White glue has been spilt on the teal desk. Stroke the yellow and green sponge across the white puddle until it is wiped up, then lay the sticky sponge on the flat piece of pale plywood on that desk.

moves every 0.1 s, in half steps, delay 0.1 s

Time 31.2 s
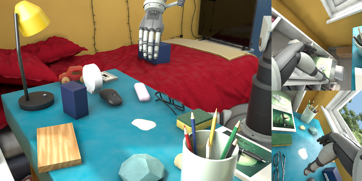C524 R516561453500600500481500402081t513490603i518589604m503590605r489590602l476588586e516440481 L587538358500600500519500598081t513510603i518411604m503410605r489410602l476412586e669513384

hold
R507504495500498500500
R519508488500492500500
R532516481500484500500
R543522472500476500500
R549524468500470500500
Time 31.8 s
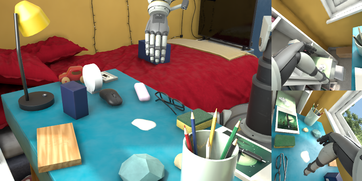C524 R521564450500600500490500401081t513490603i518589604m503590605r489590602l476588586e514442479 L587538358500600500519500598081t513510603i518411604m503410605r489410602l476412586e669513384

R547522470500468500500
R545522472500466500500
R543524474500466500500
R538526475500466500500
R536528475500468500500
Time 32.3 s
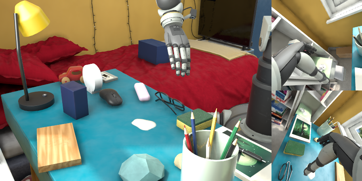C524 R534571442500600500521500402081t513490603i518589604m503590605r489590602l476588586e509451472 L587538358500600500519500598081t513510603i518411604m503410605r489410602l476412586e669513384

R538534475500468498500
R538540475500466498500
R532548479498468500500
R526556482498472500500
R517552489500480500500
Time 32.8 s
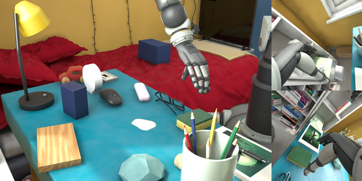C524 R544582435500600500550500414081t513490603i518589604m503590605r489590602l476588586e504464465 L587538358500600500519500598081t513510603i518411604m503410605r489410602l476412586e669513384

R508540497
R502522498
R500508500
hold
R500500500
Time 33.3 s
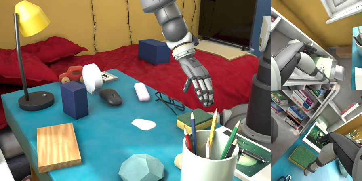C524 R545589434500600500555500417081t513490603i518589604m503590605r489590602l476588586e502474462 L587538358500600500519500598081t513510603i518411604m503410605r489410602l476412586e669513384

hold
R500498500 L500498500
R500496500e503496494 L500496500e497506490
Re503496488 Le496516482
R500500498e504496482 Le494524477
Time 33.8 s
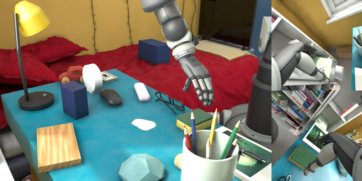C524 R545589435500600500555500417081t513490603i518589604m503590605r489590602l476588586e502474462 L587537358500600500519500598081t513510603i518411604m503410605r489410602l476412586e669513383

R500500498e506496482 L500498500e492520477
R500500500e505498484 L500498502e494518479
R500500500e503500488 L500500500e495512488
L500502500
hold
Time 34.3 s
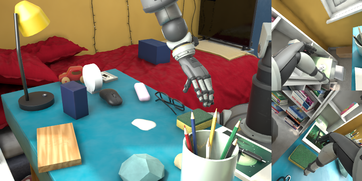C524 R545589434500600500555500417081t513490603i518589604m503590605r489590602l476588586e503473458 L587538358500600500519500598081t513510603i518411604m503410605r489410602l476412586e667519378

hold
hold
hold
R500514500
R502528500t500501501i500498501m500498500r500498500l500499501
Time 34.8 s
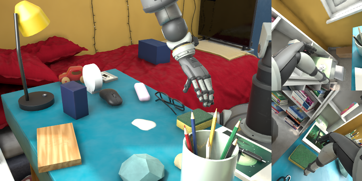C524 R545590434500600500555500417081t513490603i518589604m503590605r489590602l476588586e503473458 L587538358500600500519500598081t513510603i518411604m503410605r489410602l476412586e667519378

R500544496t500504501m500499500
R501556494t500501500i500499500m500499500r500499500
R500560498t500503501i500497501m500496500r500497500l500498501
R500556498500498500500t500505501i500498500m500499500r500495500l500496502
R500542498t500511502i500496501m500498500
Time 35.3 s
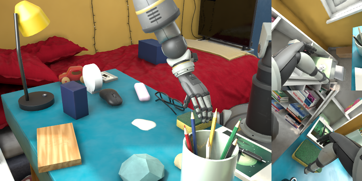C524 R546603434500600500556500417081t513493604i518586605m503587605r490587602l476586587e499487457 L587538358500600500519500598081t513510603i518411604m503410605r489410602l476412586e667519378

R500528500t500503500i500497500m500498500r500499500l500501500
R500514500i500499500m500499500r500499500l501500500 L500500500
Rt500503500i500497500m500498500r500496500l501497502
R500500500t500498500i500499500m500497500r500499500l501500500
Rt500500499m500498500r500499500l500501499
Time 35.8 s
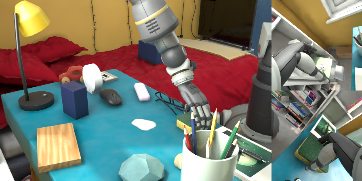C524 R546609433500600500556500417071t513499605i518581606m503585605r490581602l477583589e498494457 L587538358500600500519500598081t513510603i518411604m503410605r489410602l476412586e667519378

Rt500503500i500497500m500496500r500497500l499500500
Rt500507500i500493500m500493500r500493500l499497502
Rt500510500i500491500m500490500r500490500l500494502
Rt500504500i500491500m500489500r500495500l500492502
Rt500504500i500496500m500495500r500495500l500492502
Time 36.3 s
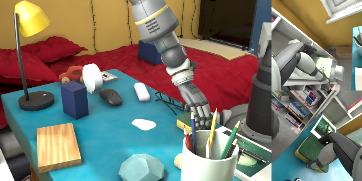C524 R546609433500600500556500417059t513504605i518575606m503575605r490574602l477578591e498494457 L587538358500600500519500598081t513510603i518411604m503410605r489410602l476412586e667519378

Rt499504500i500496500m500495500r500496500
Ri500497500
hold
Rt500503500i500499500m500499500r500496500l500498500
Rt500508500i500497500m500498500r500495500l500496500
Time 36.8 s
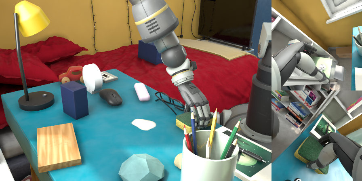C524 R546609433500600500556500417055t513504604i517571606m503571605r490571602l477571592e498494457 L587538358500600500519500598081t513510603i518411604m503410605r489410602l476412586e667519378

Rt500513500i500494500m500497500
Rt500514499m500496499
Rt500513499i500494499m500496499r500496500l500498500
Rt500512499i500493499m500495499r500495500l500497500
Rm500495499r500494500l500496500
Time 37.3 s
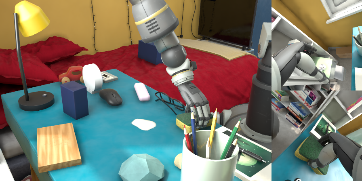C524 R546609433500600500556500417046t514510604i517568605m503569605r489567602l476568592e498494457 L587538358500600500519500598081t513510603i518411604m503410605r489410602l476412586e667519378

Rt499508500i500495500m500495500l501496500
Rt499505500i500497500r500495500l501496500
Rt499504500
Rm500498500
R498492500500502500500t499510499i500495500m500497500
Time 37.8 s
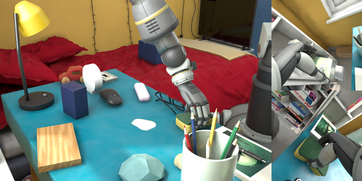C524 R546609433500600500556500417045t514509605i517566605m503566605r489563603l477563592e498494457 L587538358500600500519500598081t513510603i518411604m503410605r489410602l476412586e667519378

R496480498t500514498i500494499m500496499
R486468497500504500500t500515498i500494499
R472462497500506500500i500493499m500496499r500496499l500498500
R454468496500508500500t499513498m500496499l500497500
R434482494500512500500m500495500
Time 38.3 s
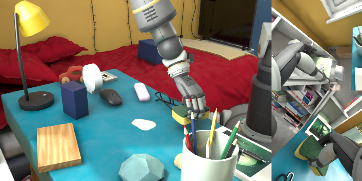C524 R541601433500600500553500415039t514513604i517564605m503564605r489562603l477563592e498487461 L587538358500600500519500598081t513510603i518411604m503410605r489410602l476412586e667519378

R421494485500516500500t499513499i500494500r500496500
R418500471500518500500t499512499l500498500e497496532
R424502457500518500500t499510499r500496500l500497500
R432506450500516500500t499508499i500495499r501495499l500496500
R448516455500514500500t499506499i500496499
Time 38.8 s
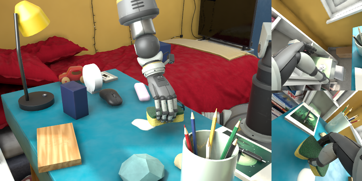C524 R520600425500600500539500408036t514514604i517563606m503562606r489560603l476560592e497484471 L587538358500600500519500598081t513510603i518411604m503410605r489410602l476412586e667519378

R463530467500510500500t498505499i500497499
R476534480500506500500t498505500
R487530493t498506500i501498500m500498500
R494520497t498506500
Rt499508499
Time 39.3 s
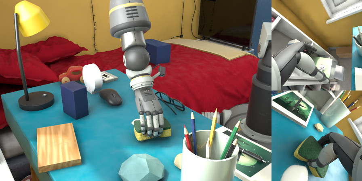C524 R513608419500600500533500406041t514509605i518563605m503562606r490558602l476558592e496495475 L587538358500600500519500598081t513510603i518411604m503410605r489410602l476412586e667519378

Rt499510499i500496499
Rt499511499
R500500502500502500500t499511499
R497504510i500496500
R492512521
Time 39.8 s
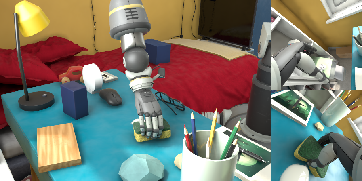C524 R513608419500600500532500405040t514510605i518563605m503562606r490558602l476558592e495496476 L587538358500600500519500598081t513510603i518411604m503410605r489410602l476412586e667519378

R487512533
R484508547t499509500i500497500
R481504555t498507500e501478484
R481502557t498506500
R481502555i500497499
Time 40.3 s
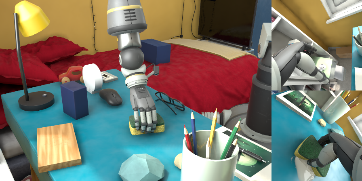C524 R509610430500600500532500405040t514511605i518564606m503562606r490558602l476559592e496493474 L587538358500600500519500598081t513510603i518411604m503410605r489410602l476412586e667519377

R481502557t498506499
R481502559
R481502555i500497500
R484504549t499511499i500495500
R486502541t499514499i500494500m501497499
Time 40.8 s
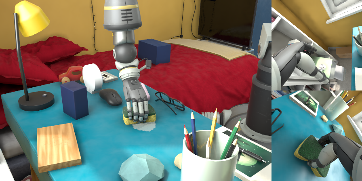C524 R504610444500600500533500405041t514509604i518564605m503562606r490558602l476558592e496489473 L587538358500600500519500598081t513510603i518411604m503410605r489410602l476412586e667519377

R498502522
R513502491t499511499i500495499
R521502468t499508499i500497499
R522502452t499506500m500499500
R521502444r500498500e500510498
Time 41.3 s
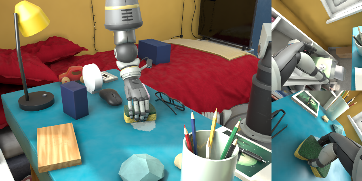C524 R505610443500600500532500405038t514511604i518562605m504561605r490558602l476558592e496489474 L587538358500600500519500598081t513510603i518411604m503410605r489410602l476412586e667519377

R519502443t499506500i500499500
R519502443
R519502443t499510499i500497500
R519502441t499516498i500495499m500497499
R519502443t499519498i500493499
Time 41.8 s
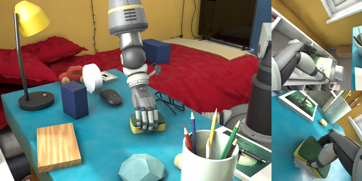C524 R511610428500600500532500405041t514508605i518562605m504561606r490558603l476558592e496493475 L587538358500600500519500598081t513510603i518411604m503410605r489410602l476412586e667519377

R516502451m500497499
R512502461t499513499i500496500e505560559
R509502471t499508499i500498500m500499500e511580583
R505500484t498507499i500499500e511562561
Rt498506500i500499500
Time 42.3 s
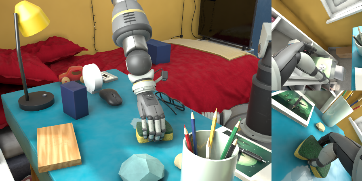C524 R514610417500600500532500405037t514511605i517561605m504560605r490558603l476558592e496507489 L587538358500600500519500598081t513510603i518411604m503410605r489410602l476412586e667519378

Rt498506500i500499500
Rm500499500
Rt499507500
R500496498i500499500e494476477
R500482500500502500500e491450461
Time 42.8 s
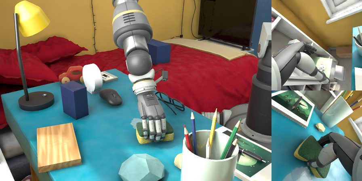C524 R515610417500600500532500405041t514508605i517563606m503561606r489558603l476558592e497510492 L587538358500600500519500598081t513510603i518411604m503410605r489410602l476412586e667519378

R496474500500506500500t499512499i500496499m500498499e496450476 Le502494504
R492468501500510500500t499516498i500494499m500497499
R486470499500512500500t499517498i500493499
R484472497500512500500t499514498i500495499
R484472499500514500500t498510499i500496499m500498499
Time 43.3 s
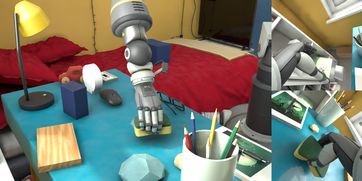C524 R512603417500600500525500403037t515512605i517562605m503561605r489558603l476558592e496500487 L587538358500600500519500598081t513510603i518411604m503410605r489410602l476412586e668518378

R468472497500520500500t498507499i500497499
R448474493500528500500t498506500i500498500
R441482491500534500500t498506500m500499500
R441492489500534500500t498506500i500498500
R443498491500534500500
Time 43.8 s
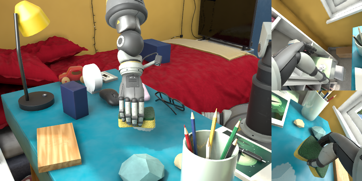C524 R500596415500600500501500400040t514509605i517563605m503562605r489558603l476558592e496495491 L587538358500600500519500598081t513510603i518411604m503410605r489410602l476412586e668518378

R443500491500534500500
R445500489500534500500t499510499m500498499
R447500491500534500500t499511499i500496499m500497499
R447500491500534502500t499512498
R449500491500534502500t499511499
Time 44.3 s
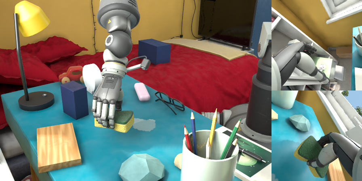C524 R485596412501600500469500405040t514510605i517563605m503562605r489558603l476558592e496498492 L587538358500600500519500598081t513510603i518411604m503410605r489410602l476412586e668518378

R449500491500534500500
R447500491500534500500t498509500
R447500491502532500500t498508500i500497500m500498500
R445500491500532500500t498507499
R443500491500534500500
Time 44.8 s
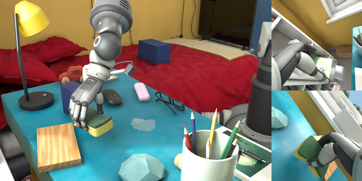C524 R470596410501600500440501420040t514510605i517563605m503562605r489558603l476558592e496503490 L587538358500600500519500598081t513510603i518411604m503410605r489410602l476412586e668518378

R441500491500534500500
R435502488500532502500
R433508490500532502500t499510499
R441520491500530500500
R454534494502524500500
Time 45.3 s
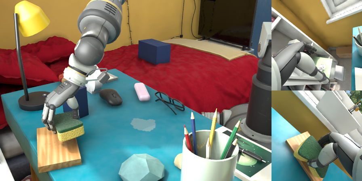C524 R453598407500600500418500443041t514509604i517563605m503562606r489558603l476558592e496512485 L587538358500600500519500598081t513510603i518411604m503410605r489410602l476412586e668518378

R472534496500514502500
R486528497500506502500
R496516500t498509500
Rt498508500
R500502500
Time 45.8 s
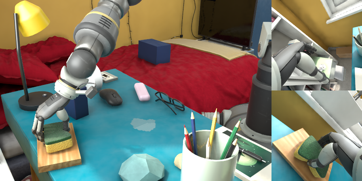C524 R447604406500600500413500451041t514509605i517563605m503562606r489558603l476558592e498521479 L587538358500600500519500598081t513510603i518411604m503410605r489410602l476412586e668518378

hold
Rt499510499
Rt499505500i500501501m500503500r500503501l500504500
Rt498494501i501513502m500514501r500516502l499516499
Rt498484500i500519500m500523500r500525500l499522497
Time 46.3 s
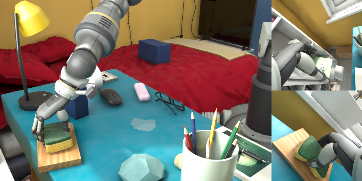C524 R447605406500600500413500451044t514508605i517566606m503564606r489561604l476561592e498521479 L587538358500600500519500598081t513510603i518411604m503410605r489410602l476412586e668518378

Rt498485499i500519498m501521499l500520496
Rt499488497i500514496m501514498r500516497l502512496
Rt500492497i500506498m500505499r500508498
Rt500498500r500504499l501503498
hold
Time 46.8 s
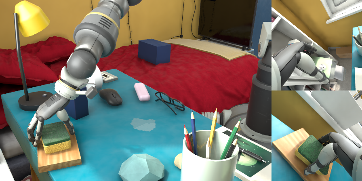C524 R447605406500600500413500451081t512489603i517586605m503588605r489588602l477585587e498521479 L587538358500600500519500598081t513510603i518411604m503410605r489410602l476412586e668518378

R500490500t500503501
R500476500
R502456500
R504442502
R513432509
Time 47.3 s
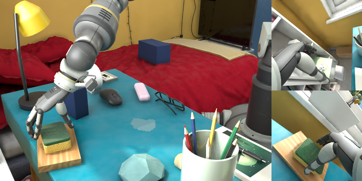C524 R448598406500600500413500451081t512491604i517584606m503588605r489588602l478584588e497517481 L587538358500600500519500598081t513510603i518411604m503410605r489410602l476412586e668518378

R525424514
R531430517
R531442517
R523460514
R515474509
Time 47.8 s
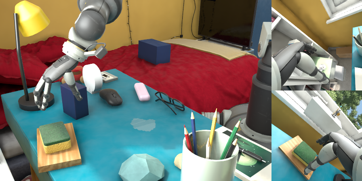C524 R454580410500600500413500451081t512491604i517584606m503588605r489588602l477584588e496502489 L587538358500600500519500598081t513510603i518411604m503410605r489410602l476412586e668518378

R510486505
hold
hold
hold
hold
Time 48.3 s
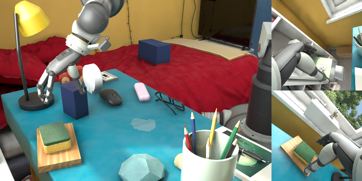C524 R456577411500600500413500451081t512492604i517585606m503588605r489588602l477584588e496498491 L587538358500600500519500598081t513510603i518411604m503410605r489410602l476412586e668518378

Rl499502499
hold
hold
hold
hold
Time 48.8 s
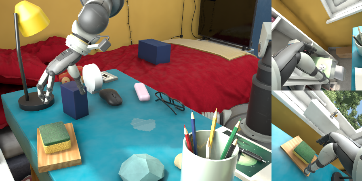C524 R456577411500600500413500451081t512491604i517585606m503588605r489588602l477586587e496498491 L587538358500600500519500598081t513510603i518411604m503410605r489410602l476412586e668518378

hold
hold
hold
hold
hold
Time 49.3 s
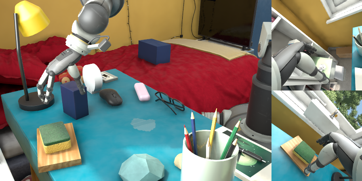C524 R456577411500600500413500451081t512491604i517585605m503588605r489588602l477586587e496498491 L587538358500600500519500598081t513510603i518411604m503410605r489410602l476412586e668518378

hold
hold
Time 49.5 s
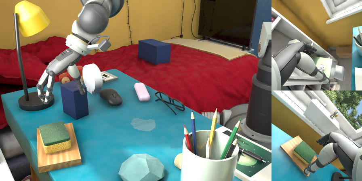C524 R456577411500600500413500451081t512491604i517585605m503588605r489588602l477586587e496498491 L587538358500600500519500598081t513510603i518411604m503410605r489410602l476412586e668518378

hold
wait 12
Ri500501500
done
